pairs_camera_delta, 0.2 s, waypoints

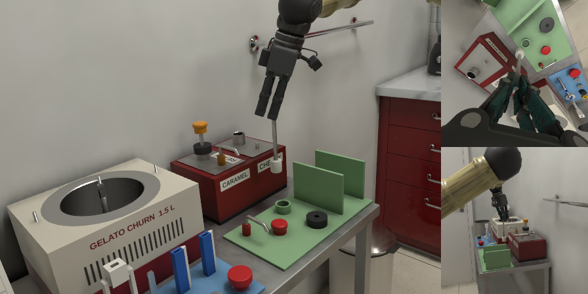R 109 -87 871, -23 88 41, -22 36 -91, 9. Camera 496, -10 -93 -34

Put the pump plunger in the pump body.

position x=-24 y=-46 z=+15 rotation rx=+0.2 ry=+2.3 rz=+0.9 grip=-9
